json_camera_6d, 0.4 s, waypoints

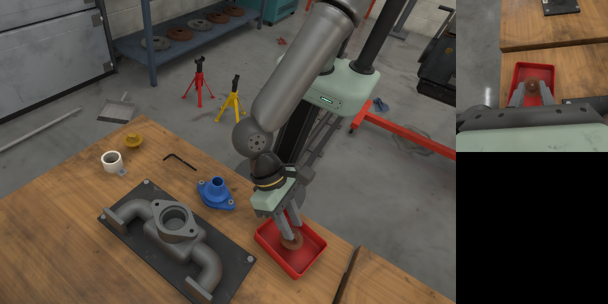R 137 161 575, 41 84 35, -59 54 -60, 30. Base. Camera 583, 11 -68 -73
{"arm": {"position": [0.137, 0.161, 0.575], "rotation": [0.693, -0.040, -0.720, -0.592, 0.538, -0.600], "gripper": 0.030}, "base": [0.000, 0.000, 0.000]}

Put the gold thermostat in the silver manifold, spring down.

{"arm": {"position": [0.035, 0.074, 0.600], "rotation": [0.874, 0.185, -0.450, -0.461, 0.609, -0.645], "gripper": 0.030}, "base": [0.000, 0.000, 0.001]}
